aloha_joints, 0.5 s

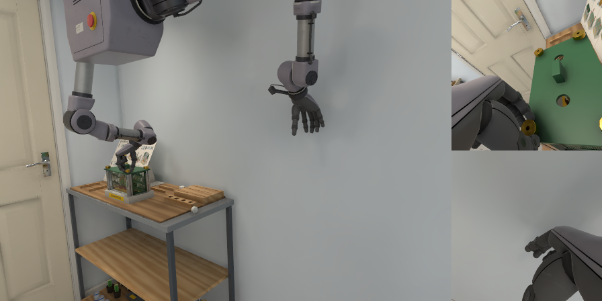R joints -65 130 103 -25 -22 154, 487 -386 366, 0 0 -100, 100 0 0, 96, tips 15 -12 123, 26 105 124, 5 106 125, -16 106 122, -40 102 103. L joints -16 7 95 -25 -99 122, 238 416 180, -1 0 -100, 51 -86 -1, 19, tips 15 -29 124, 22 -63 125, 5 -63 125, -12 -43 56, -28 -40 51. Torso joints 786. Base. Camera -472 -865 453, 74 66 -14, 66 -75 -4
[-0.280, 0.119, 1.657, -0.435, -1.726, 2.123, 0.20, 0.015, -0.029, 0.124, 0.022, -0.063, 0.125, 0.005, -0.063, 0.125, -0.012, -0.043, 0.056, -0.028, -0.040, 0.051, -1.134, 2.266, 1.794, -0.432, -0.391, 2.679, 1.00, 0.015, -0.012, 0.123, 0.026, 0.105, 0.124, 0.005, 0.106, 0.125, -0.016, 0.106, 0.122, -0.040, 0.102, 0.103, 0.786, 0.000, 0.000, 0.000]

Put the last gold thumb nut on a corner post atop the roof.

[-0.529, 0.164, 1.798, -0.531, -1.171, 1.544, 0.04, 0.017, -0.045, 0.119, 0.021, -0.054, 0.122, 0.005, -0.056, 0.122, -0.012, -0.042, 0.056, -0.027, -0.039, 0.051, -1.134, 2.267, 1.794, -0.432, -0.391, 2.681, 1.00, 0.015, -0.012, 0.123, 0.026, 0.105, 0.124, 0.005, 0.106, 0.125, -0.016, 0.106, 0.122, -0.040, 0.102, 0.103, 0.785, 0.000, 0.000, 0.000]
